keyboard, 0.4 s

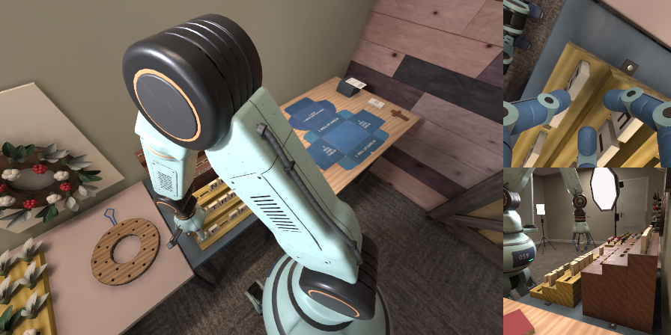R -190 676 233, 0 100 0, -63 0 78, 34, tips 0 -25 147, 21 12 146, -21 12 147. Base. Camera 790, 0 80 59, 100 0 0

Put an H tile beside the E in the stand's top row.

> d5 f16 s7
